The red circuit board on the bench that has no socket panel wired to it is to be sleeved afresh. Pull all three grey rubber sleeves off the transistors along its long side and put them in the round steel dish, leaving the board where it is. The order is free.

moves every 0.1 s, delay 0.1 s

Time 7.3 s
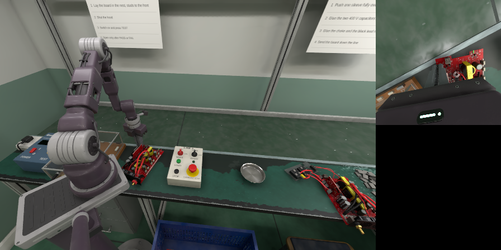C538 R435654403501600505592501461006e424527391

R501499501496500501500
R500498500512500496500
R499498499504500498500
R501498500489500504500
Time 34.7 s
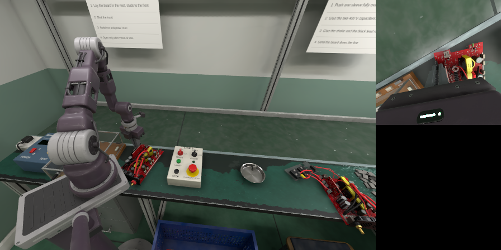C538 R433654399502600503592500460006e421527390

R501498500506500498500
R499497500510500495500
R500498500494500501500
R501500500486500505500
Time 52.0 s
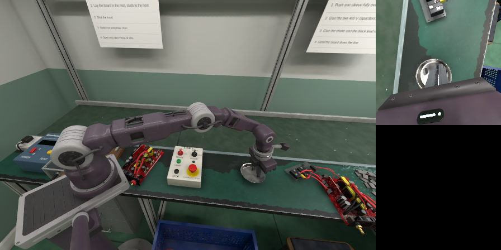C538 R585652353525597507525500403006e511564344

hold
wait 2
R500499500500500500510
R500500500500500500507
R500500500
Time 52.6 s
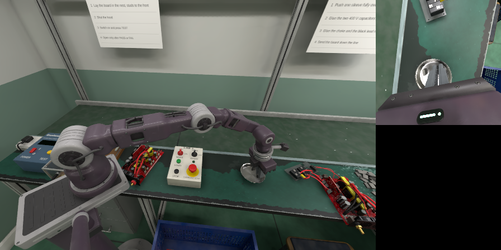C538 R585652353525597507525500403006e511565344

hold
hold
hold
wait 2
R499489500
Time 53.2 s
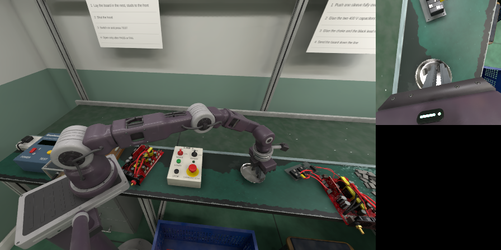C538 R585653353525597507525500403013e511565344

R497476500
R490464502499499500500
R481460504499498501500
R466465509499495501500
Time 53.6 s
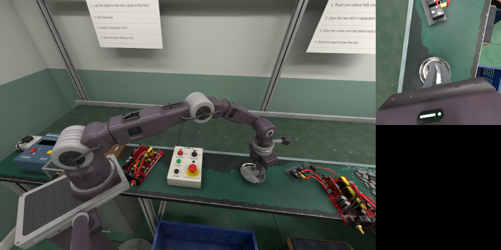C538 R583643354525597506526500403013e510556344

R453475512499493502500
R445483514498492503500
R442488514498491503500
R440491515498490503500
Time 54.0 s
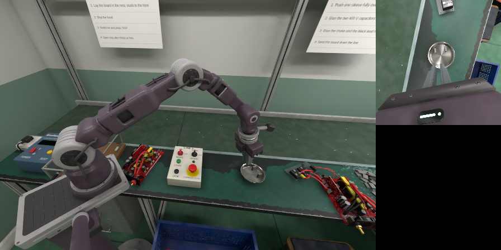C538 R562632359523597507536499407013e498529350

R440494515497490504500
R440496516497489504500
R440497516497488504500
R440498515498488504500
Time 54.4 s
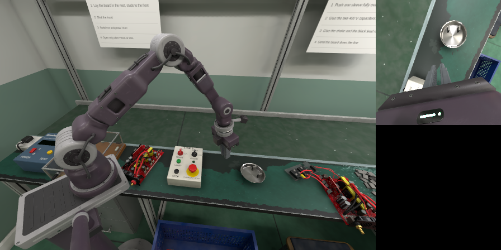C538 R542630365519598507548497412013e489520354

R440498515498488504500
R440499515497488504500
R440500516497487504500
R440501516497487504500
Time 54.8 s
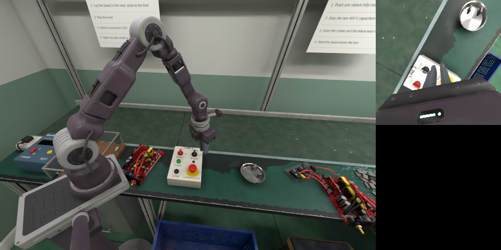C538 R515630371513599506563496423013e474511361

R440501515497487504500
R440501515497488504500
R440501515498488504500
R441502515498488504500
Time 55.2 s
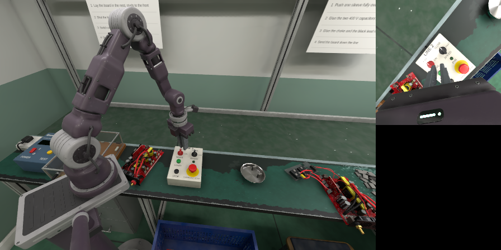C538 R495630377509599505574496433013e464508365

R441503515498488504500
R440504516497488504500
R440504516498489503500
R440505515498490503500
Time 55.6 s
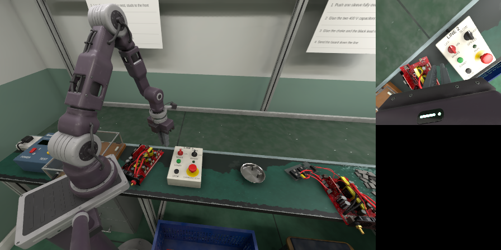C538 R469631383505600502585497447013e446506372

R441507515498491503500
R441509515498491503500
R442511515499492503500
R447515514499495503500
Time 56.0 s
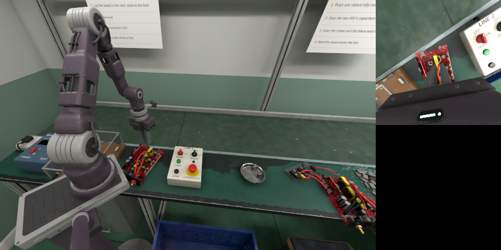C538 R446634389502600500591498458013e429508376

R454519512500497502500
R467520509500499501500
R480520506
R490516503
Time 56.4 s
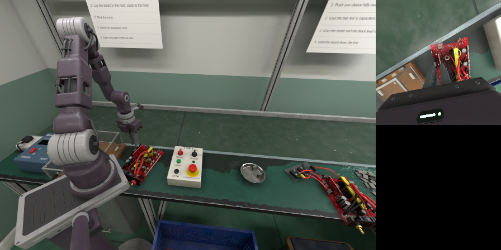C538 R432641393501600499592499460013e419515382

R496511501
hold
R500502500
hold
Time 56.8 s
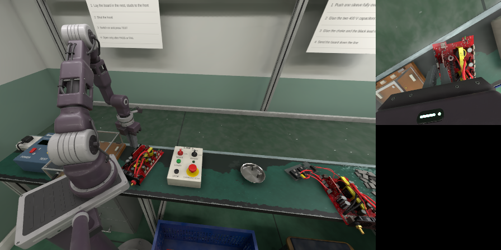C538 R431644393501600500592499460013e419517384

hold
R499503501
R499506502
R499507502
R500507502500500501500
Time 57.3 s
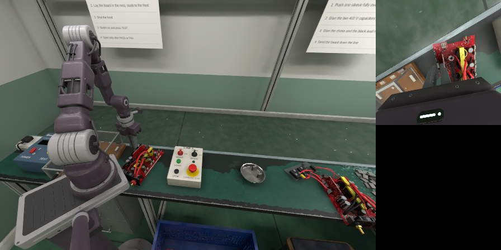C538 R431646393500600500592499460013e419519385

R500510501
R500514500
R499516500
R500516500
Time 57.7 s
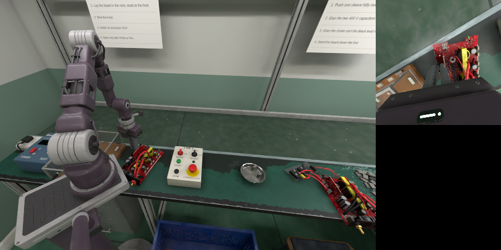C538 R431650394500600500592500460013e421524389

R500514500
R500511500
R500506500
hold
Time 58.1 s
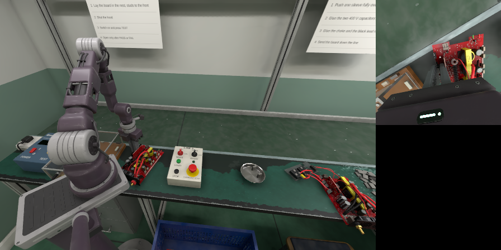C538 R431656394500600499592500460013e422528391

hold
R500500500500500500487
hold
hold
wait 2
